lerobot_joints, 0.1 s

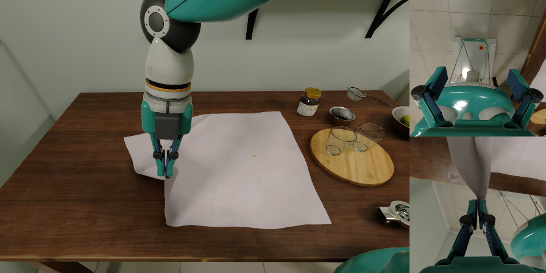R joints 22 10 105 -7 54 63, 434 -363 211, 15 18 -97, -98 -10 -17, 2. L joints -37 36 91 -17 67 46, 437 -36 232, 0 0 -100, 0 -100 0, 96. Torso joints 503. Camera 357 -134 506, 1 -72 -69, -100 0 -1
{"right_j1.pos": 21.9, "right_j2.pos": 9.7, "right_j3.pos": 105.0, "right_j4.pos": -6.6, "right_j5.pos": 54.1, "right_j6.pos": 63.2, "right_grip.pos": 2, "left_j1.pos": -37.4, "left_j2.pos": 35.7, "left_j3.pos": 90.6, "left_j4.pos": -17.1, "left_j5.pos": 67.2, "left_j6.pos": 45.9, "left_grip.pos": 100, "t1.pos": 503.2}

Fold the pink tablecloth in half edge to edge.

{"right_j1.pos": 26.1, "right_j2.pos": 2.3, "right_j3.pos": 110.5, "right_j4.pos": -2.1, "right_j5.pos": 56.2, "right_j6.pos": 63.3, "right_grip.pos": 4, "left_j1.pos": -37.4, "left_j2.pos": 35.7, "left_j3.pos": 90.7, "left_j4.pos": -17.2, "left_j5.pos": 67.1, "left_j6.pos": 46.0, "left_grip.pos": 100, "t1.pos": 503.1}
